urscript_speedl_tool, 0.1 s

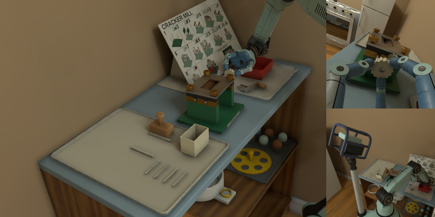R 195 607 1216, -55 7 -83, -81 16 56, 31, tips 0 -21 146, 22 13 146, -20 13 146. Base. Camera 713, -5 52 86, 100 9 0

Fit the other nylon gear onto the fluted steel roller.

speedl(in_tool([-0.016, -0.010, 0.010, -0.03, 0.04, 0.03]), a=5)
rq_move(226)
set_thumb([0.000, 0.000, 0.000])
set_index([0.000, 0.000, 0.000])
set_middle([0.000, 0.000, 0.000])
set_base([0.000, 0.000, 0.00])
